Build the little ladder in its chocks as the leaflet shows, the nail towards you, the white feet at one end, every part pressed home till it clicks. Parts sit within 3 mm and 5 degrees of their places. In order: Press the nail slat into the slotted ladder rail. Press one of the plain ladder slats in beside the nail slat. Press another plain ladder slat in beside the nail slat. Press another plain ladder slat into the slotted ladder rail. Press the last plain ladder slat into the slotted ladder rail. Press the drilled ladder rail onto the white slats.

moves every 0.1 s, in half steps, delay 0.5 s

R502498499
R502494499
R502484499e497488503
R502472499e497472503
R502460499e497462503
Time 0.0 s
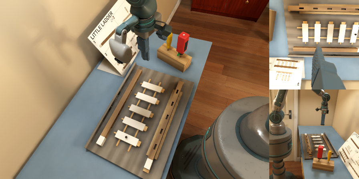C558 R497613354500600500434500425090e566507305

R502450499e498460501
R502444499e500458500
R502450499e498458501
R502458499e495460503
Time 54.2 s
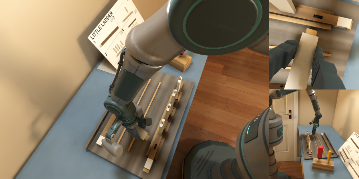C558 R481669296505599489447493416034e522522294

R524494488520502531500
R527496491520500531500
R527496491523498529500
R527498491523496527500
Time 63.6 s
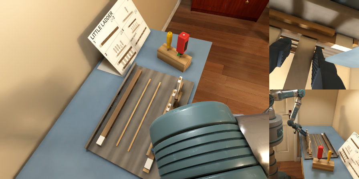C558 R497676283431565532457500409046e514545258

R495418509484492468500
R487442517489480474500
R480466528494472478500
R478482533499468483500
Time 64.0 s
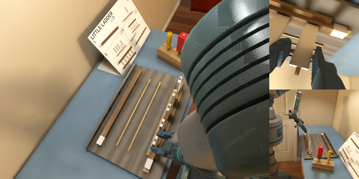C558 R498661283450582526457502410046e525514266

R479490531500466485500
R481494530501464488500
R481494530503464488497
R481494530503466488500
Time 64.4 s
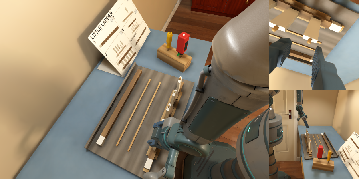C558 R495648287465593514470502405046e538496278

R481494530503464490500
R483494531503464490500
R483498532502464492500
R482506534502464492500
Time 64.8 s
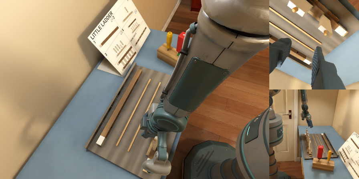C558 R490647294472596506497506400046e539496285

R479514538503466490500
R473524544503466490497
R471536550503464490496
R468546555503464490500
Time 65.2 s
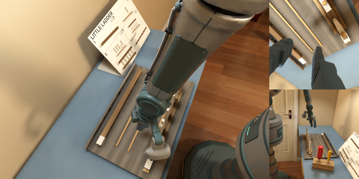C558 R485646300478598501525507403043e538498291

R465552559503466490496
R464554561503466490500
R464554561504464493500
R466554561504464495500
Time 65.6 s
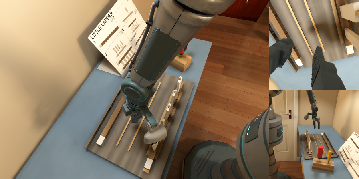C558 R479652310486599498551505414041e533506298

R467552559504464495497
R467550557504466495500
R471544550505470497500
R480532536504478499500
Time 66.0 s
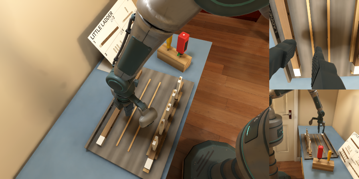C558 R470664323495600497573502431037e526523307

R488518521504488501500
R495504509502496501500
hold
hold
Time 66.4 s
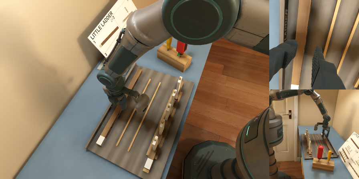C558 R463676335500600498588499452034e521540313

hold
R504516501501500502500
R504536501503500503500
R504540499
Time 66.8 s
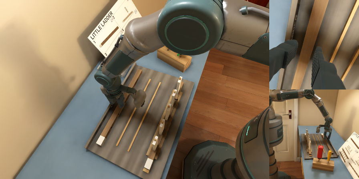C558 R460678338501600499590499457034e520545314

R502530499502500501500
R502526501
R502520501
R502512501
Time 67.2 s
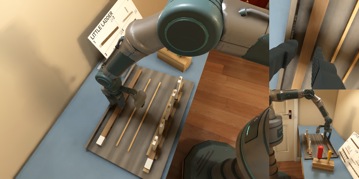C558 R461683338500600500590500457034e520548314

R498500501
R499496502
hold
hold
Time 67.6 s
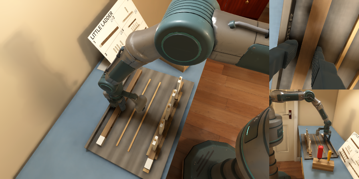C558 R461689338500600501590500457034e519553314

R502496501500500500480
hold
hold
R504498499
hold
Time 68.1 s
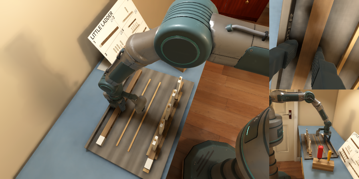C558 R460690339500600501590501457034e519554314

hold
R504488499
R502470499
R502444501501500502500
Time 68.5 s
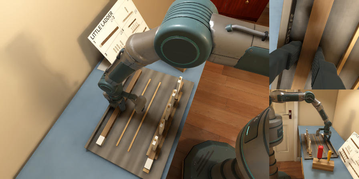C558 R460690339500600501590500457025e519554314

R504422499503500505500
R509412496504500507500
R514408494507500512500
R519412493508500517500
R519416491509500521500
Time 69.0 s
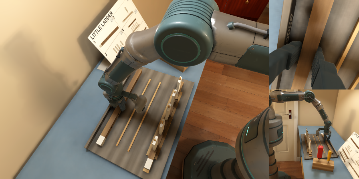C558 R460686338500600501590501457025e520549314

R517432492509500519500
R514450496506500514500
R509470498504500507500
R504486499501500502500
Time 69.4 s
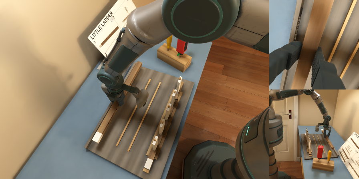C558 R462668337491599505590510458025e525527311

hold
hold
hold
B496499500
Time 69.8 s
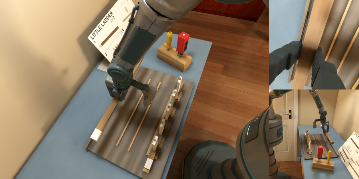C558 R465655336478597511588524459025e531515308

B486496500
B471492500
B458488500
B450486500
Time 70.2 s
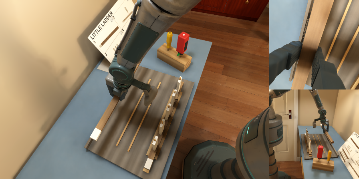C558 R465655336478597511588525459025e531515308

B447485500
B449485500
B456487500
B467491500
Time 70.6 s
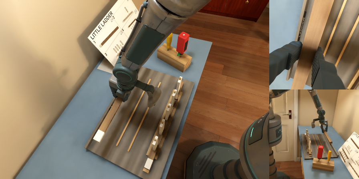C558 R473655332478597511588524459025e542514303

B482495500
hold
hold
hold
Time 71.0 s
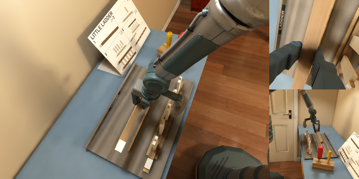C558 R494654322478597511588525459025e562515294

hold
hold
hold
hold
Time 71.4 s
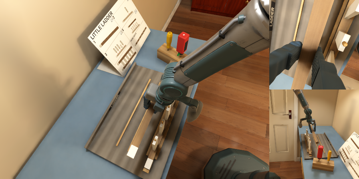C558 R500655319478597511588525459025e566515292

R504494499502500509500
R505488497505500518500
R507484498507502527500
R507482498510502532500
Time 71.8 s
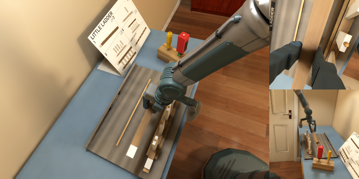C558 R500654319478597511588525459025e566515292

R509480498511502534500
R507480496513502535500
R507482496514502533500
R509482496516502533500
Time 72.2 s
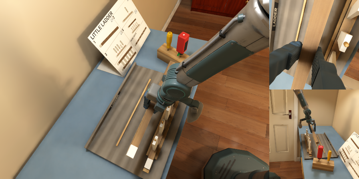C558 R500653319469594513585534459025e568512291

R511482497515502535500
R512486495516502533500
R512490495517502534500
R514494496519500535500
